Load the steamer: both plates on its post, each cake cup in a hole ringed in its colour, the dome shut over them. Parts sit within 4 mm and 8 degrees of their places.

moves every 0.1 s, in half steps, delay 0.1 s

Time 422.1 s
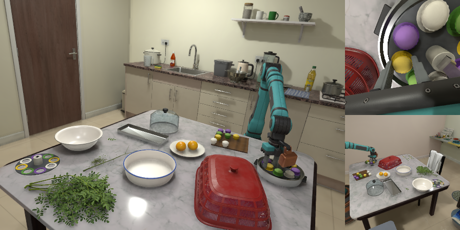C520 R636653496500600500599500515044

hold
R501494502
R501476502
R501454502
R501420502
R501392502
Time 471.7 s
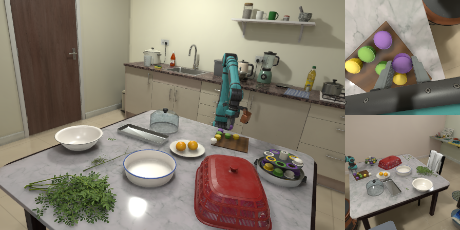C520 R614647610500600500572500570039

R542430389
R546440381
R547450377
R548458374500500500500
R548464374
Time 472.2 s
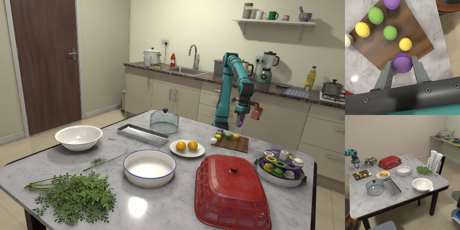C520 R622633588500600500572500570039

R548468374
R549470372
R549472372
R549476372
R547478373
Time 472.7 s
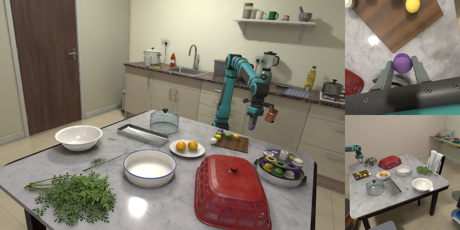C520 R632626561500600501572500570039

R547480373
R549484370
R549490370
R546498375
R544510384
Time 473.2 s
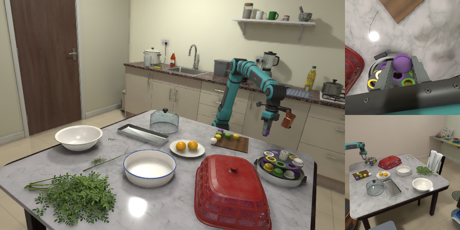C520 R641623538500600501572500570039

R536522407
R524532437
R513530465
hold
hold
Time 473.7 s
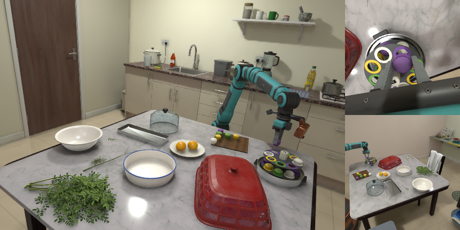C520 R649628517500600501572499570039

R501500502
hold
R499498502
hold
hold
hold
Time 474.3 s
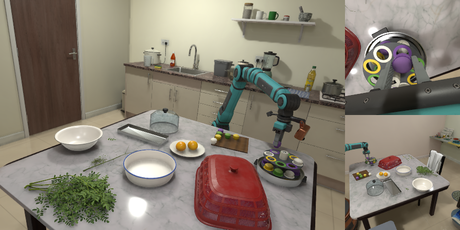C520 R649629516500600500572500570039

R497494505
hold
hold
R499496502
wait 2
R501512502
R501528504
R501540504
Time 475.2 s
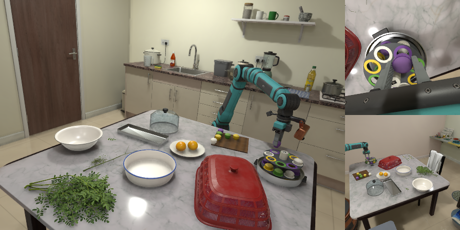C520 R649629516500600500572500570039

R501544504
R499536502
R499526502
R499516502
R501508502
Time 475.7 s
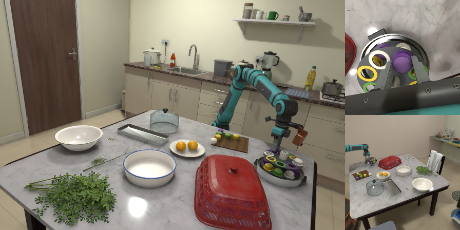C520 R649637516500600500572500570039

hold
R501500502
hold
R499498502500500500509
hold
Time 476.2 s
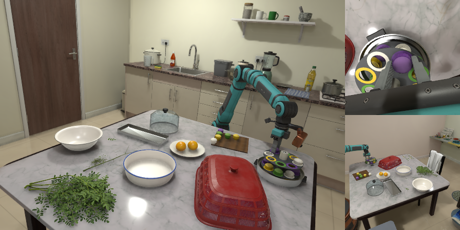C520 R649639516500600500572500570039

hold
hold
R501494502
R501476502
R499456504
R494436514
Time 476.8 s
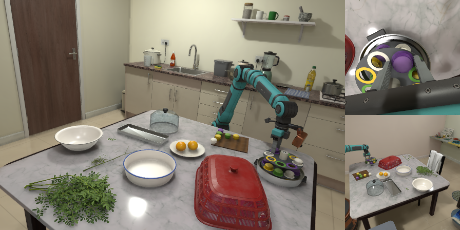C520 R649639516500600500572500570048

R487430528
R472438558
R457452585
R443474609
R436490622500502500500
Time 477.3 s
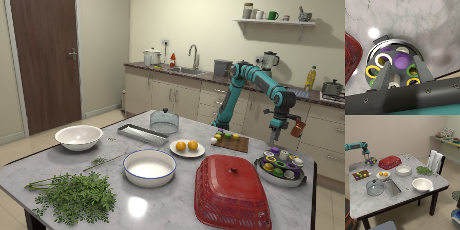C520 R646627523500600500572500570048

R436506626
R434514628
R436520628
R436524628
R436528626500502500500
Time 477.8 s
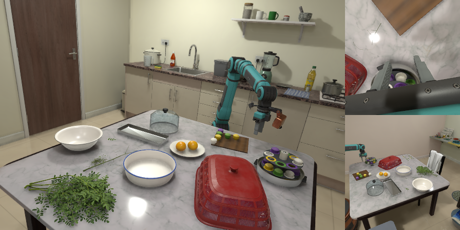C520 R633628548500600500572500569048

R436532626
R435534624
R437538624
R439542623
R440550621501502502500
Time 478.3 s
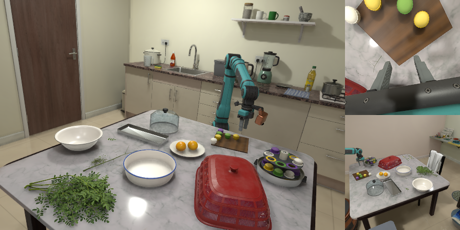C520 R619635572501600500573500569048

R444558611
R450564597
R464564570
R479556543
R489536520
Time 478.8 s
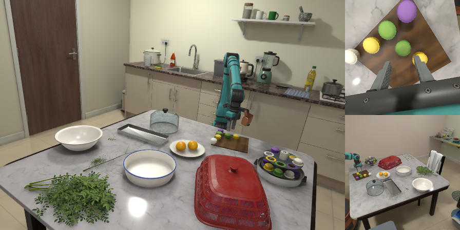C520 R609645592500600500573500568048

R496518509
hold
hold
hold
hold
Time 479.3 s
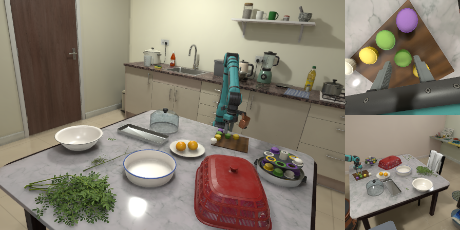C520 R607652596500600500573500568048

hold
hold
R502498499
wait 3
R501498502
hold
hold
R501510504
R501520504
R501530504
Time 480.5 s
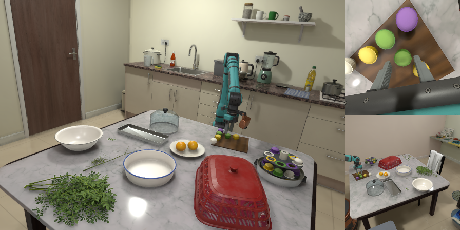C520 R607652596500600500573500568048

R501530502
R501524502
R501516502
R501510502
hold
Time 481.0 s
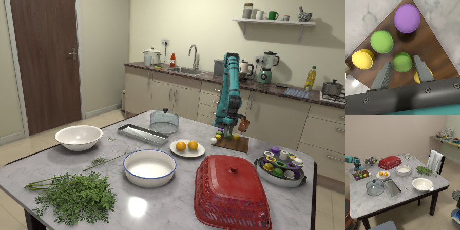C520 R607657596500600500573500568048

hold
hold
R501498502500500500489
hold
hold
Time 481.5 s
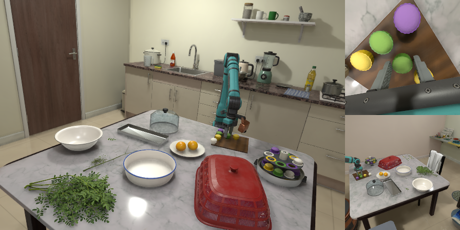C520 R607659596500600500573500568039

hold
R501486502
R501466502
R503434495
R506404484
R513386459
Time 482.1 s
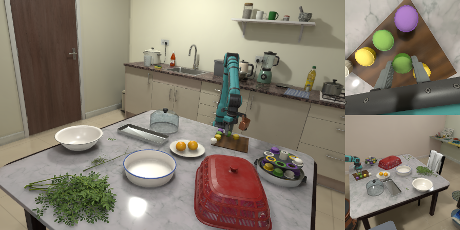C520 R608653595500600500573500568038

R520386432
R530398406
R535414388
R540428377
R542440370
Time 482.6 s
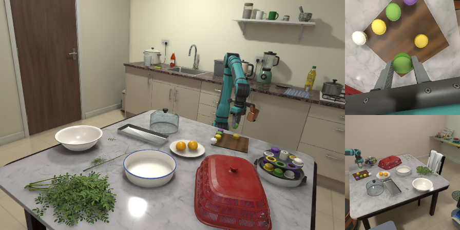C520 R613632579500600500573500568038

R543448365
R543456363499502498500
R544462361
R544466361
R544470361
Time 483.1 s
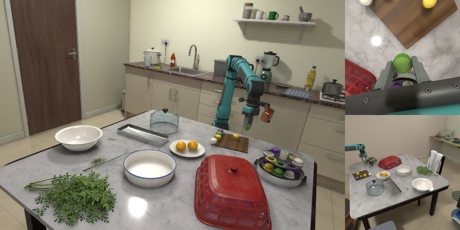C520 R621623554500600501574499567038

R544474361
R544476361498502501500
R544480361
R546482360
R544488359
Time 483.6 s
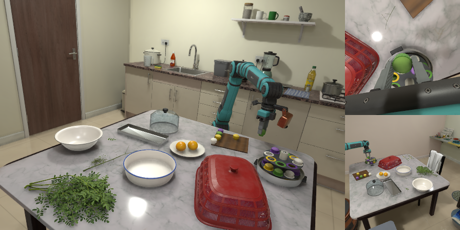C520 R630618526500600501574500567038

R544496359
R544506361
R541522370
R537540386
R528552415
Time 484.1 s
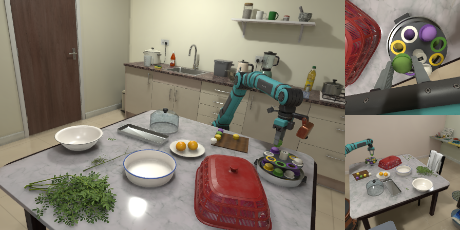C520 R640619495500600500575500567038

R517556450
R508546477
hold
R500512500
hold
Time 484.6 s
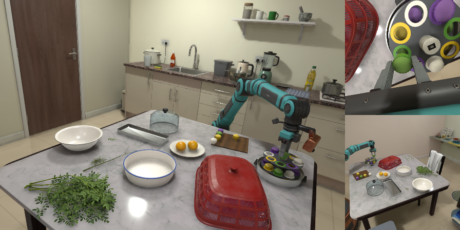C520 R643628486500600500575500567038

hold
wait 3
R499494502
hold
hold
R499496504
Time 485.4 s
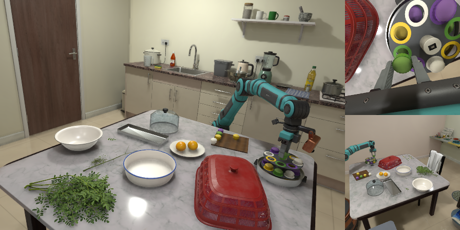C520 R643629486500600500575500567038

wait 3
R501512502
R501528502
R501542502
R499542502
R499534502
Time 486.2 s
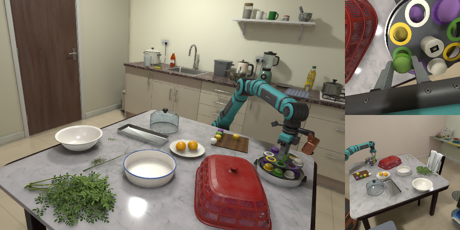C520 R643633486500600500575500567038

R499526504
R501516502
hold
R501502502
hold
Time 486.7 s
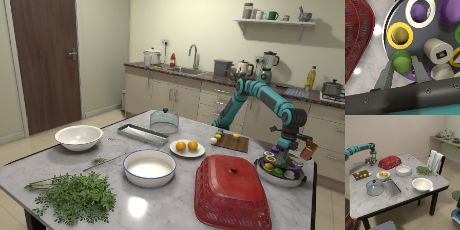C520 R643639486500600500575500567038

R499498504
R499498502500500500510
hold
hold
hold
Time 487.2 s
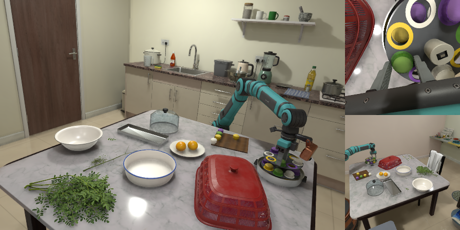C520 R643639486500600500575500567048

R501492504
R501476504
R499454504
R495428512
R490412524
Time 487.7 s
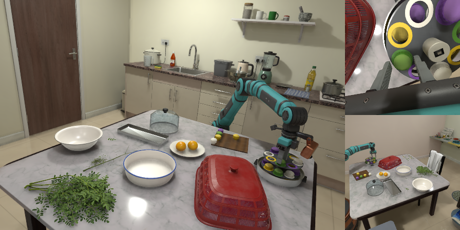C520 R643635486500600500575500567048

R479412552
R467424582500502500500
R456448610500504500500
R450470626500506500500
R446490633500506500500
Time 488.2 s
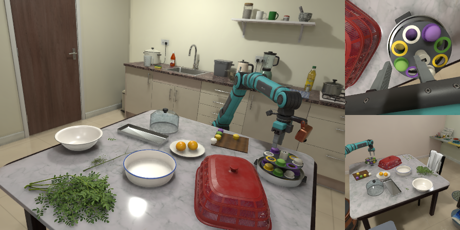C520 R638622496500600500575500566048

R444504634500506500500
R445512636500506500500
R445518636500508500500
R445520636500508500500
R445522636500508500500
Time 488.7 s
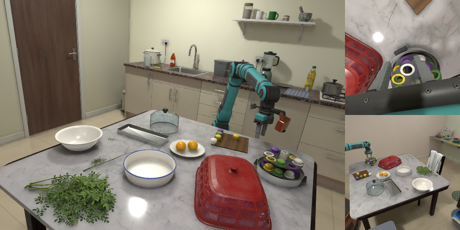C520 R626623525500600500578500562048

R446522635500508500500
R444522634500510500500
R446524633500510500500
R444524634501508502500
R446528635501508502500
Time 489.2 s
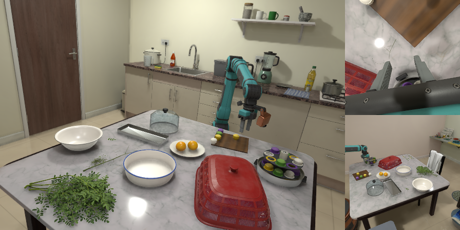C520 R615628552501600499582500557048

R445528636502508501500
R446532633502508499500
R445536632500506500500
R447542629500506500500
R448548627
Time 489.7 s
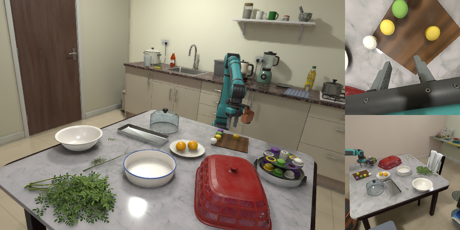C520 R604634576500600500585500553048

R452558617500504500500
R458568603
R471566575
R483558544
R493538521
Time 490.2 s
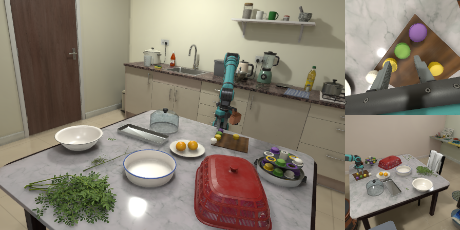C520 R595648599501600499586500551048

hold
hold
hold
R501498502
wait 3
R502498499
hold
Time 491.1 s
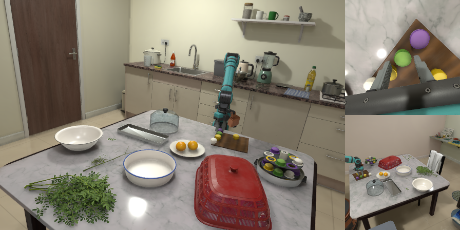C520 R594652601500600500586500551048

hold
hold
hold
R501510502
R501520502
R501530504
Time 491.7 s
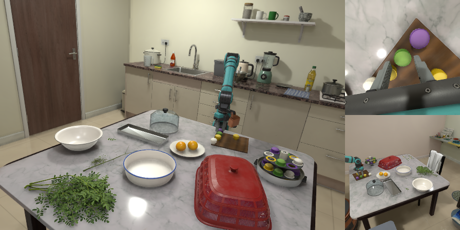C520 R594652600500600500586500551048

R501530504
R501526502
R501518502
R501510502
R501504502
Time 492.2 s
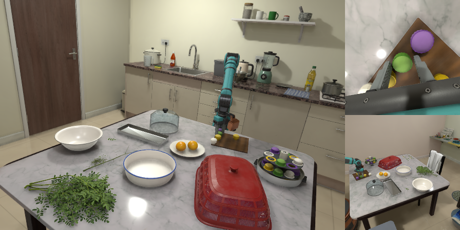C520 R594658601500600500586500551048

hold
hold
R501498502501500502489
hold
hold
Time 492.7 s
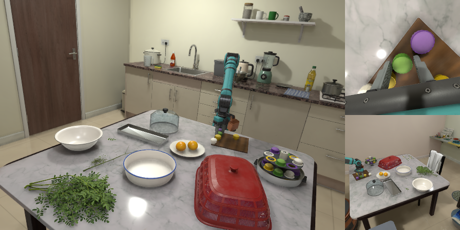C520 R594659601500600500586500551039

hold
R500488500
R501468502
R503442497
R511414489
R525400470
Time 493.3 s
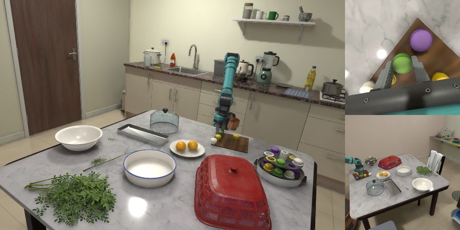C520 R594655600500600500586500551039

R542396449
R557408428
R567422413
R575436404499498498500
R580444399
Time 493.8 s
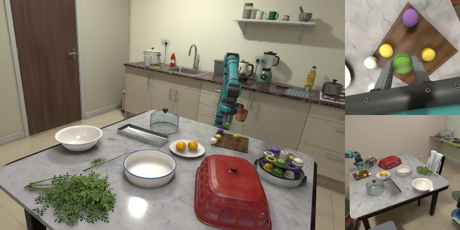C520 R603636590499600500586501551039

R583452396499498498500
R585458395
R584464393500498500500
R584468393
R584472393
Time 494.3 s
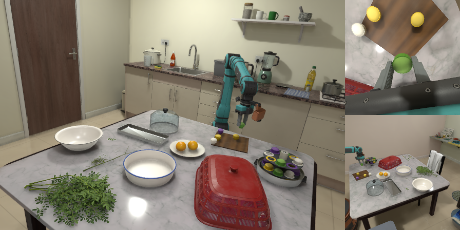C520 R619627569500600500585500552039

R584474393499498498500
R584476393
R584478393498496499500
R586482393
R586484391
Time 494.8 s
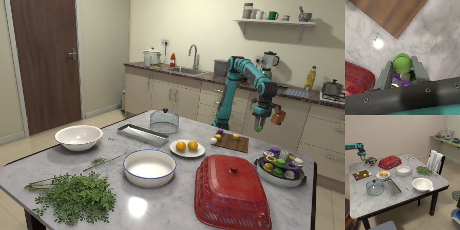C520 R636622547500600501585500553039

R586490391
R584498391500498500500
R581508396
R576522406
R560534425
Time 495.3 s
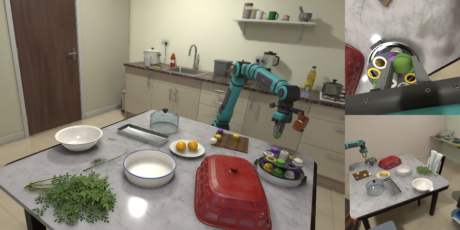C520 R654621524499600500584500555039

R540542451
R520538476
hold
R502508499
hold
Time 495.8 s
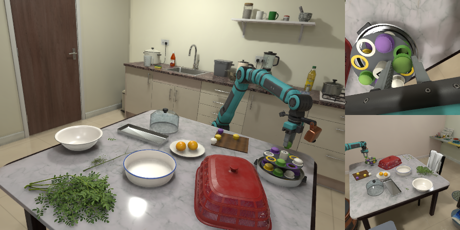C520 R662628514499600500584500555039

R501498502499500498500
hold
hold
R499512502
R499528502
